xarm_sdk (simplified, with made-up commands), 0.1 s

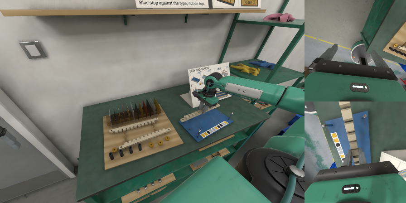R 421 -595 126, 0 2 -100, 100 -7 0, 20. L 553 287 264, 0 0 -100, 0 -100 0, 110. Base. Head -32 38. Camera 127 -47 623, 67 -41 -62, -53 -85 0
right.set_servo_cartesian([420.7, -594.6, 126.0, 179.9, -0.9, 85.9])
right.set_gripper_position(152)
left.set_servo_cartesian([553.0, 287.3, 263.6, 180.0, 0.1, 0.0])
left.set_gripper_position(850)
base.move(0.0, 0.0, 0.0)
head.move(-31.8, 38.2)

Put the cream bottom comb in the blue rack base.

right.set_servo_cartesian([405.2, -636.1, 105.0, 179.7, -0.5, 86.6])
right.set_gripper_position(70)
left.set_servo_cartesian([552.7, 287.4, 263.8, 180.0, 0.1, 0.0])
